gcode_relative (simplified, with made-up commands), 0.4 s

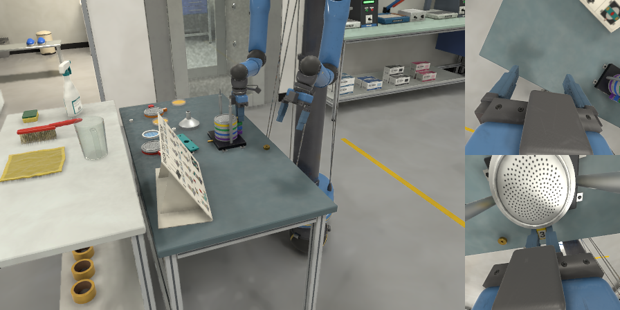R 428 -49 105, 0 0 -100, -46 -89 0, 17. L 548 318 225, 43 -6 -90, -14 -99 0, 93. Base. Camera 1663 1077 822, -63 -61 -48, -68 73 -2

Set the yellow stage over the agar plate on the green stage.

T1 G91 G1 X0.0 Y0.0 Z0.0 A0.0 B0.0 C0.0 S33.8
